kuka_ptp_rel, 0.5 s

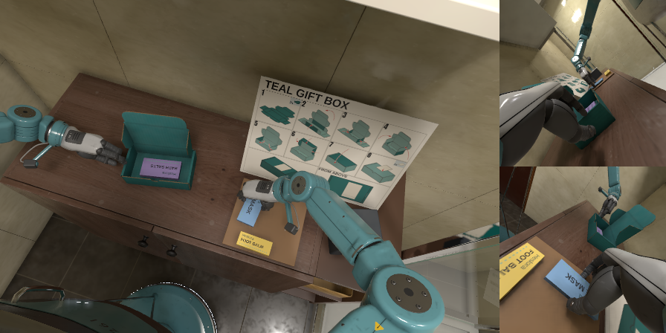R joints 80 47 -105 83 120 -40 -69, 478 -201 23, 0 0 -100, 12 99 0, 29, tips 15 16 124, 15 76 125, 7 43 66. L joints 69 53 -100 77 -10 47 63, 466 188 55, 8 -51 -85, -12 85 -52, 13, tips 15 -27 125, 15 -66 126, 7 -43 74. Torso joints 324. Base. Camera 211 -199 797, 43 5 -90, 28 -96 8

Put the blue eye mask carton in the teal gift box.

R: PTP_REL {A1 7.90, A2 2.72, A3 -3.15, A4 7.43, A5 -1.75, A6 -0.09, A7 7.76}
R: GRIP(14.1)
R: SET_middle({middle_x 0.0, middle_y 1.1, middle_z -3.2})
L: PTP_REL {A1 0.01, A2 0.05, A3 0.01, A4 0.07, A5 0.00, A6 -0.01, A7 0.00}
L: GRIP(0.0)
L: SET_index({index_x 1.1, index_y 1.1, index_z 0.1})
